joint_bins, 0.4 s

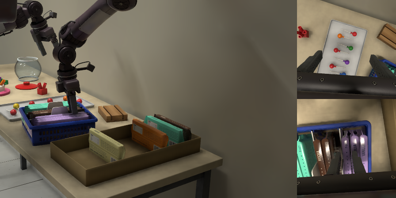R joints 76 40 -126 119 -55 -38 6, 302 -169 100, 13 -5 -99, -39 -92 0, 25. L joints -9 1 -9 125 -1 -93 10, 450 161 241, 37 -6 -93, -2 -100 6, 110. Torso joints 858. Base. Camera -587 -1284 564, 73 62 -28, 66 -75 4

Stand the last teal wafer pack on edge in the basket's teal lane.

146 156 139 138 116 166 126 58 128 128 127 128 128 128 129 255 128 128 128 128
